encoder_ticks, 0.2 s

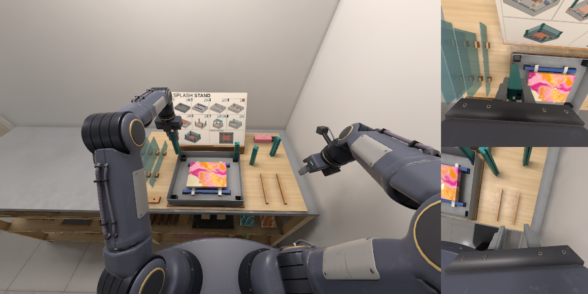R joints -93 18 -121 114 10 55 -48, 366 -330 262, 25 7 -96, 26 -97 0, 40. L joints -15 45 -25 61 -3 77 -4, 593 235 218, -1 0 -100, -4 -100 0, 24. Torso joints 577. Base. Head 0 47. Camera 52 0 731, 68 0 -73, 0 -100 0
988,2253,667,3346,2161,2674,1497,40,1874,2557,1767,2739,2012,2920,2002,24,577,0,0,2048,2047,2582

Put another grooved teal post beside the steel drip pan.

987,2253,666,3346,2162,2674,1496,40,1884,2606,1773,2685,2023,2927,2019,1,577,0,0,2048,2047,2582
